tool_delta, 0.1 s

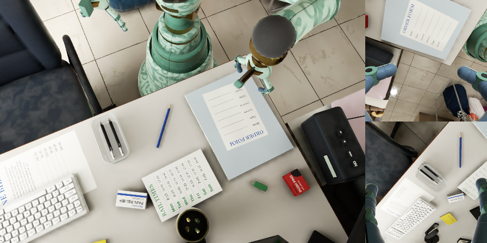R -170 576 399, 0 100 0, 93 0 -36, 83, tips 0 -49 96, 0 49 97. L 147 597 265, 0 100 0, -67 0 74, 49, tips 0 32 88, 0 -29 87. Camera 979, 0 96 28, 100 0 0

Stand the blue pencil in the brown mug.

R500500500 L518529531500500535484t500492496i500510497
